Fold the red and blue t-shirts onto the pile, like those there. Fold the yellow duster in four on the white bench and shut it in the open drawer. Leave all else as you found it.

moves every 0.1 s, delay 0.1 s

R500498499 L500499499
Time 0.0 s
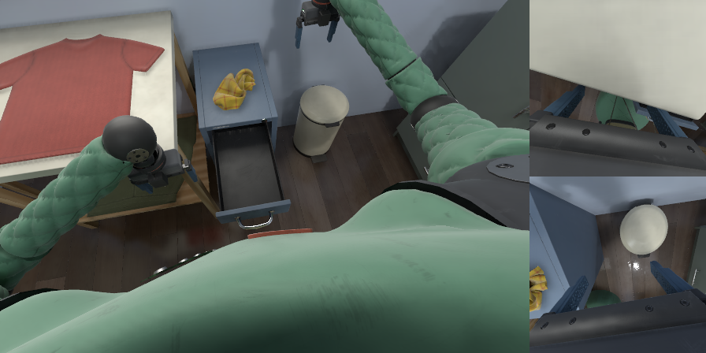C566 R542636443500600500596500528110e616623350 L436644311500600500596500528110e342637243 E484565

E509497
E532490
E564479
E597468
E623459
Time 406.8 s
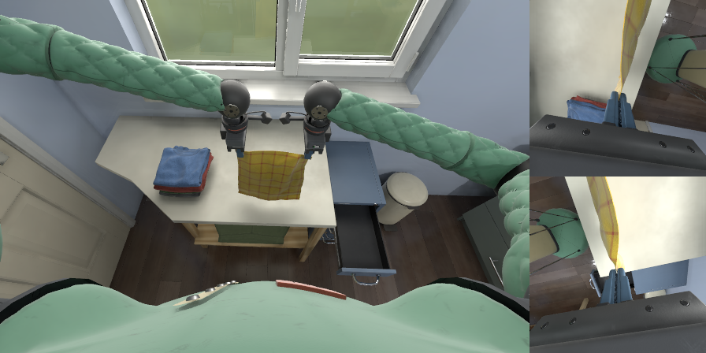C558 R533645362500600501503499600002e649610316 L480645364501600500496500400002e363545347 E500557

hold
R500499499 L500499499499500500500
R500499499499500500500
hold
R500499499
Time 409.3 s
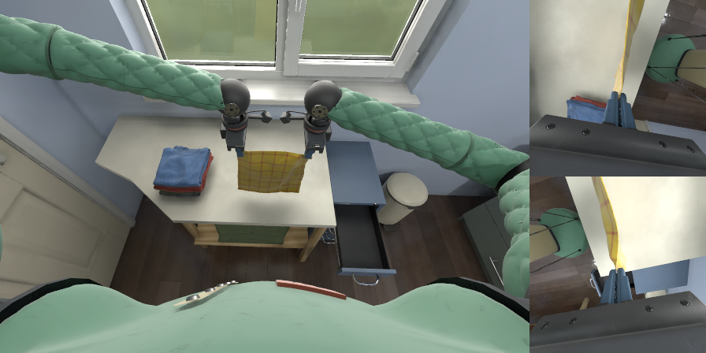C558 R533645362500600500503500600002e649610316 L480645364501600500496500400002e363545347 E500557

hold
hold
hold
hold
hold
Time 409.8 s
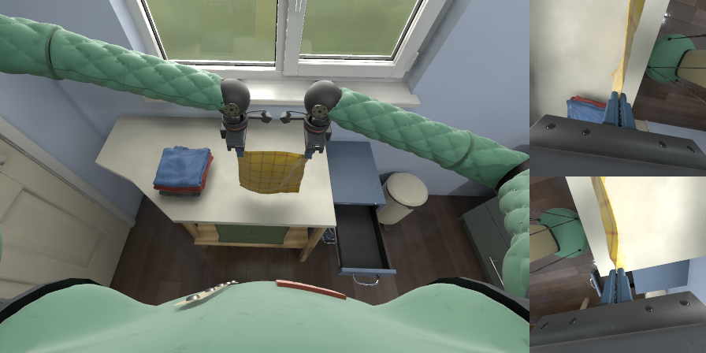C558 R533645362500600500503500600002e649610316 L480645364501600500496500400002e363545347 E500557

hold
hold
hold
hold
hold
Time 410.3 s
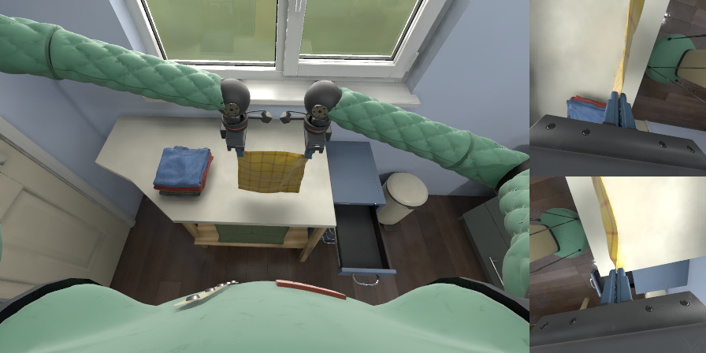C558 R533645362500600500503500600002e649610316 L480645364501600500496500400002e363545347 E500557

hold
hold
hold
hold
hold
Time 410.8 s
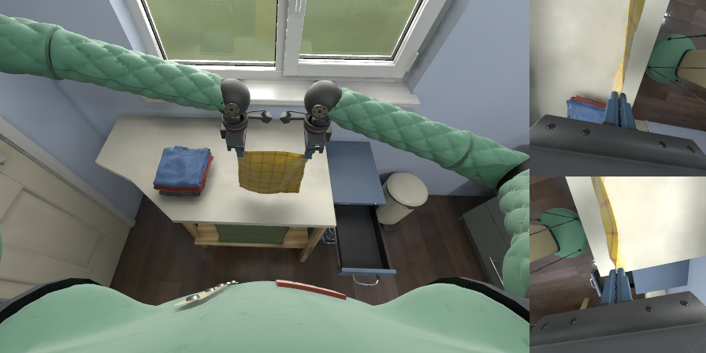C558 R533645362500600500503500600002e649610316 L480645364501600500496500400002e363545347 E500557

hold
hold
hold
hold
hold
R499512501 L499511500e507506504
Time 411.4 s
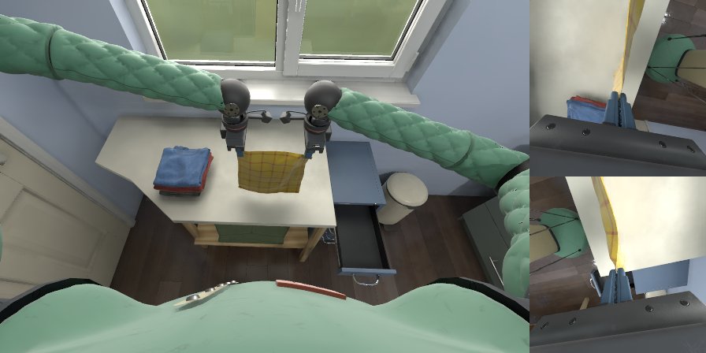C558 R533645362500600500503500600002e649610316 L480645364501600500496500400002e363545347 E500557

R498524505500501500500 L499524504500499501500
R499527517497501500500 L500528518497499501500
R500525531493500500500 L501525531493500500500
R501525539491500500500 L501525539491500500500
R501525541491500500500 L500525541492500500500e522518512
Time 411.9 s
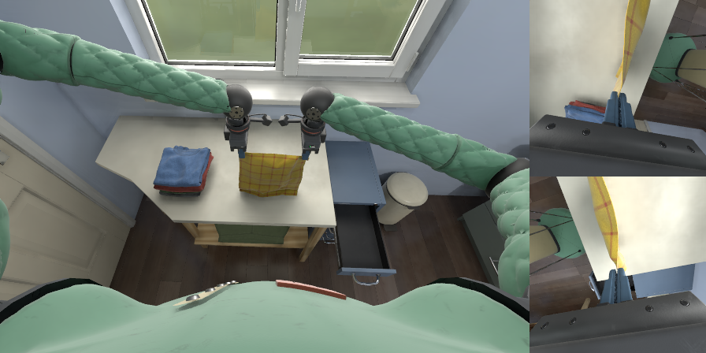C558 R533658373500600492504508600002e643614319 L480658375499600492497492400002e369553352 E500557

R501527539492500500500 L500527538493500500500
R501530535493500500500 L500531534493500500500
R501532533494500500500 L501533533493500500500
R501532534494500500500e471506518 L501532534494500500500e532530511
R501533536495500500500e468505520 L500533536494500500500e536530511
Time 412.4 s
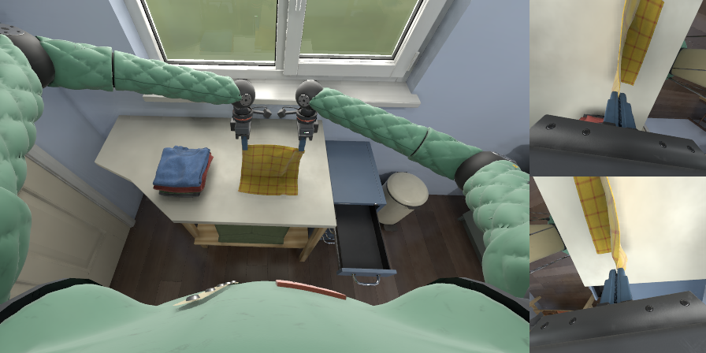C558 R534673391499598478504522597002e633617324 L480673393499598478497478402002e378563355 E500557

R501532535496500500500 L500532536495500500500e537531510
R501530534496500500500 L501530533496500500500
R501525530497500500500 L501526529497500501500
R501519524498500500500 L500520523498500501500
R500513516498500500500 L500513516499500500500
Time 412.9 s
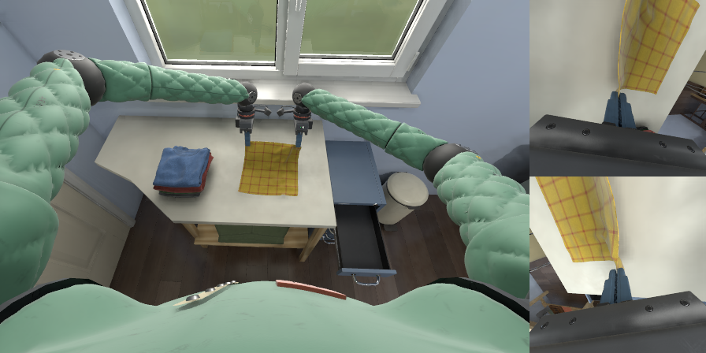C558 R535691410499595468504532595002e618620332 L481691412499595468497468405002e395577359 E500557

R499506508 L500506508
L499501501500500500500
hold
hold
hold
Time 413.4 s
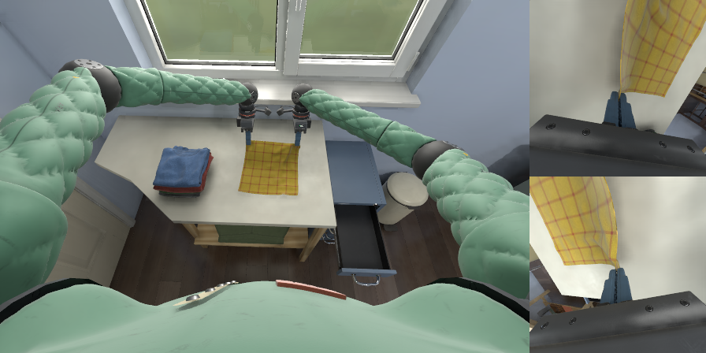C558 R535695415499594466503534594002e613620335 L481695417499594466497466406002e399581359 E500557

hold
L500499500
R499498499
hold
L499498499
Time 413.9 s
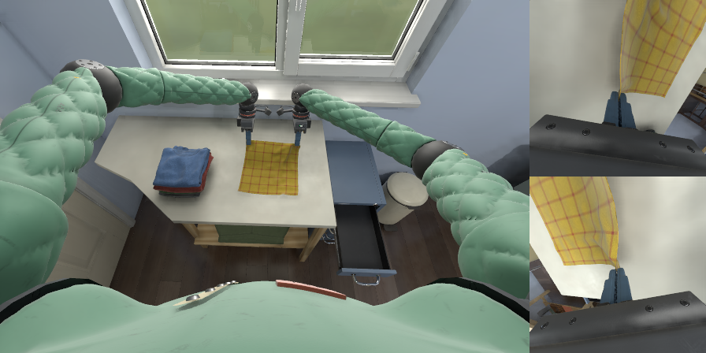C558 R535696415499594466503534594002e613620335 L481696417499594466497466406002e400581359 E500557

hold
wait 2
R498495492504500500500 L499495493504500500500
R497491485509500499500 L498491486509501500500e489489499
R497489477514501499500 L496488479513501500500
R496490473516501500500 L496489474516501499500
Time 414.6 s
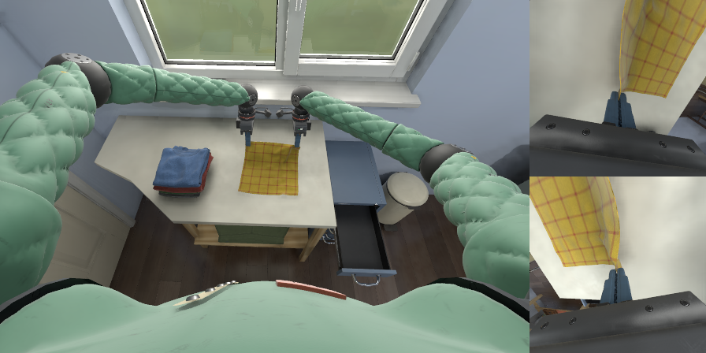C558 R534694410500597476504524597002e618620332 L481694413498597476496475403002e395577358 E500557

R496494471517500500500 L495494473517501499500
R496498471518501499500 L494498474518501499500
R496500472518501499500 L495499474518501499500e483492494
R495501472517501500500 L495500473517501499500
R495502471517501500500 L495502473517501500500
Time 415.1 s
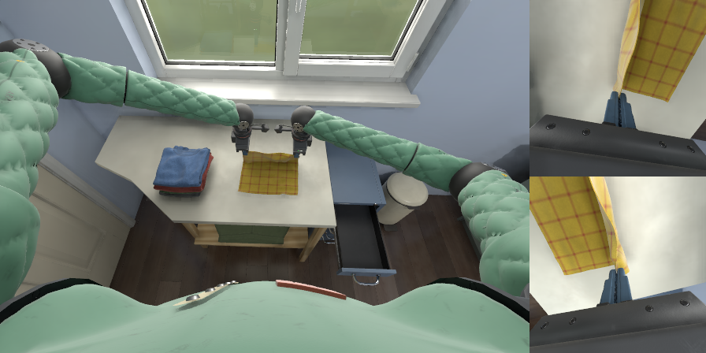C558 R532692396501600509506491599002e634622320 L478691400500600509494509401002e380568355 E500557

R495503471518501499500 L495504472518501500500
R496508470518501499500 L494508472518501500500
R495512471518500500500 L495512474518501499500
R496516473518500500500e505514478 L495516475518501499500
R496516475518501500500e503515478 L496517476518501500500
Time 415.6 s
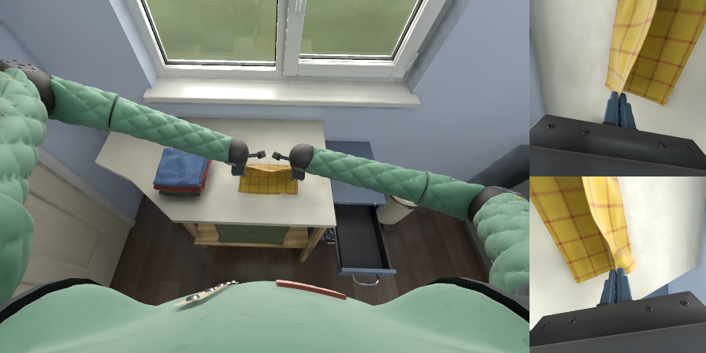C558 R530697381501591542507458590002e642628306 L476696385501591542493542409002e371575350 E500557

R497517476518501500500 L496518478518501500500
R497520477518500499500 L497519479519501500500e502537488
R497518482517500499500 L498517483518500500500e504533490
R499514487515501500500 L499514488515500499500
R499511491512500500500 L499512492512500499500e502527489
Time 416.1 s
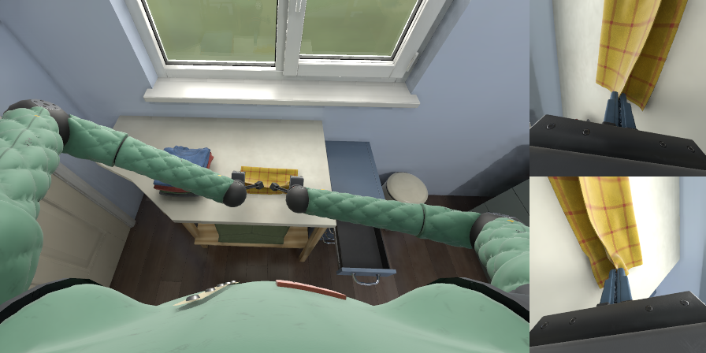C558 R528707370503573569507431572002e643638293 L474707375502573569492569428002e370593343 E500557

R499508494509500500500 L498509494509500500500e500524488
R499504497505500500500 L499503497505500500500
L499500498
hold
hold
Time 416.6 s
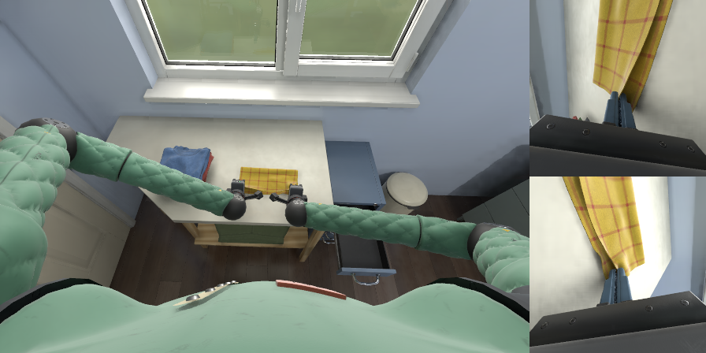C558 R528710368502564576508424564002e642642288 L474710373502565576493576436002e370603339 E500557

hold
hold
R500498499 L500498499
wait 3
R500500495501500499500 L500500495501501500500
R500500490501500499515 L500500491501501500514
R499495485500500500513 L499495486500500500513
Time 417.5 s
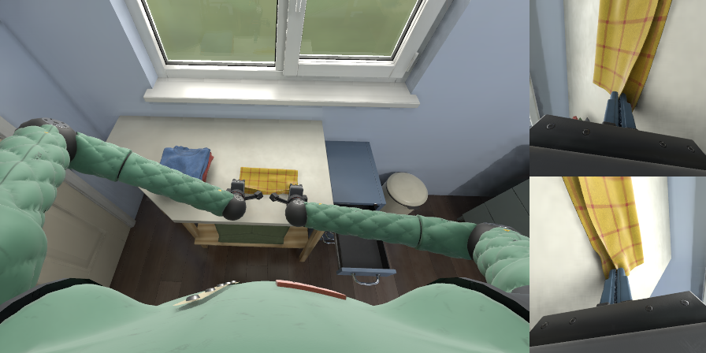C558 R528710367503564577507423564002e642642288 L474710373503564576492576436002e369603338 E500557

R499488483497500500516 L499489482498500500517
R500485481492500500500 L499484481492500501500
R500481485488500501509 L499480485488500501509e493478507
R501479491485500501500e506486515 L498479491485500501500e493471509
R503479496483500500504e504485519 L497480496483500501504e492470508
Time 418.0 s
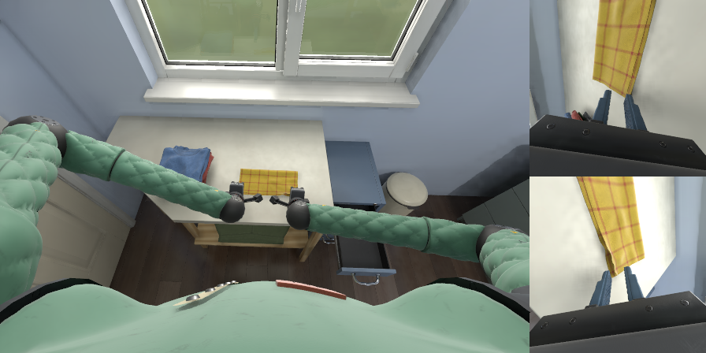C558 R528703359502574567508433574024e646638289 L473703364502574567491567427024e365595339 E500557

R503479498483500500500e504485518 L496479498483500500500e492469507
R504481498485500500500e503487516 L496481498485500500500
R503483498488501500500e502489513 L496484499488499500500
R503487498491501500500e501492510 L497487499491499500500
R501492499495500500500 L498491499495500500500
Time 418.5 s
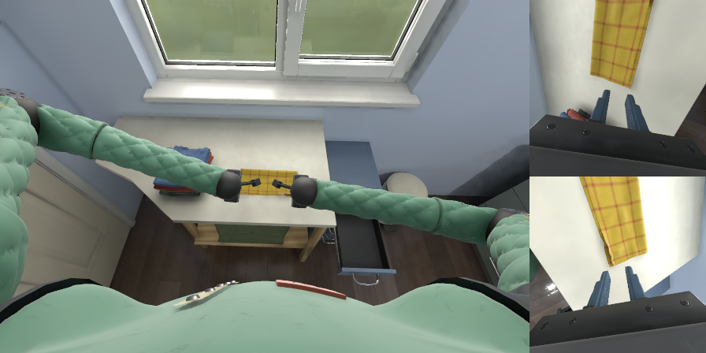C558 R530694358502588547508453588028e648632294 L472694363502588547491547412028e361584341 E500557

R500497499499500500503 L500497498498501500503
L500499499
hold
hold
hold
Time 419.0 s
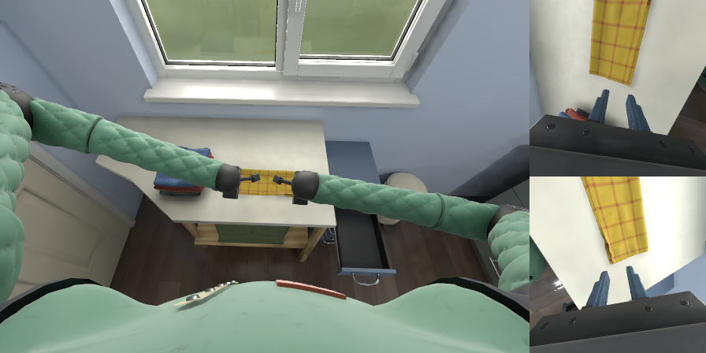C558 R530693358502590543508457590031e648631295 L471693363502591542491542410031e361581341 E500557

hold
R500499506499496500500 L500499499499496499500
R500498513497491499500 L500499499498491498500
R499497519496487497500 L499499500498487496500
R498497523495485497500 L500499500497485495500
R498497524495484497500 L499499499497484495500
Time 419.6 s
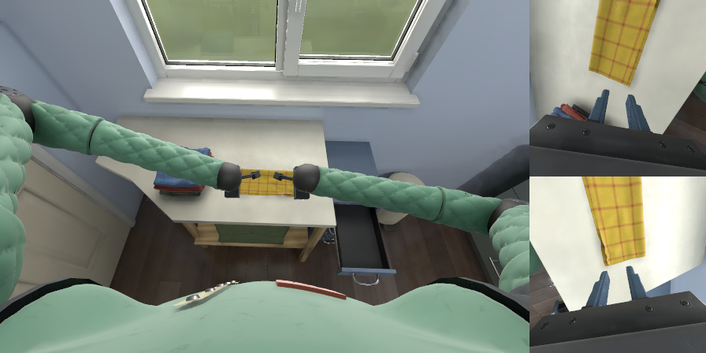C558 R530692363499592540496460592031e648628299 L471693363500591541503540409031e360583340 E500557

R497497524495483496500 L500498499497483494500e499508496
R496498522495483496500 L500499498497483494500
R496498520495484497500 L500499499497484495500
R495497520494484497500 L500499498496484494500
R494497518494484497500 L500499499497484494500
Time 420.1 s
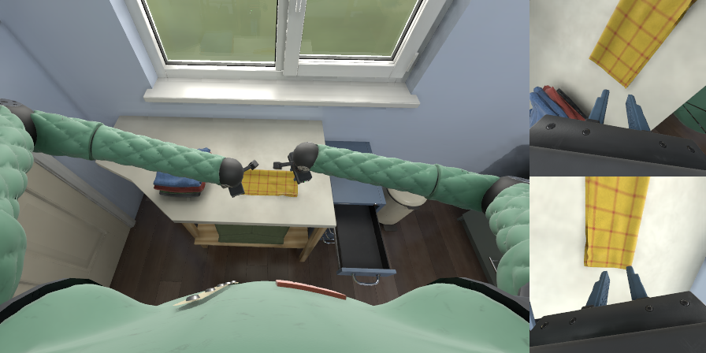C558 R528692376495596529465471589031e646620310 L471693363498594534536533413031e358589337 E500557

R492498517495484497500 L500500500497484495500
R492498516495483496500 L500500499496483495500e500508497
R492498514495483496500 L500499499497483494500
R491498513495484497500 L500499499497484494500
R490498511495484497500 L500500499497484494500
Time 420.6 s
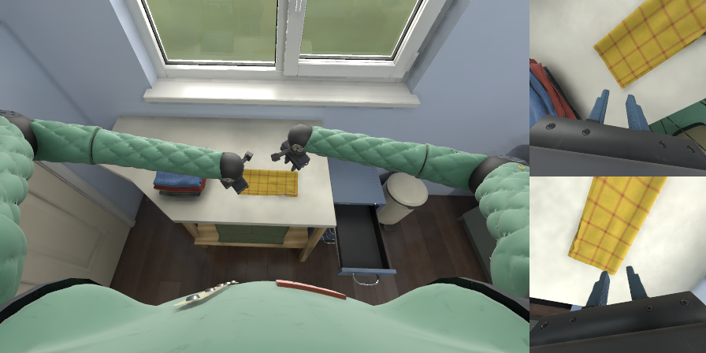C558 R524692386494599516435484574031e638614323 L471693363499597526567520429031e356594332 E500557

R489498509495484497500 L501500499497484495500
R489498507495484496500 L501500499497484495500e500506497
R488498506495484496500 L501499500496484494500
R487498505495484497500 L500500499496483494500
R486499502495484497500 L500501499497484495500
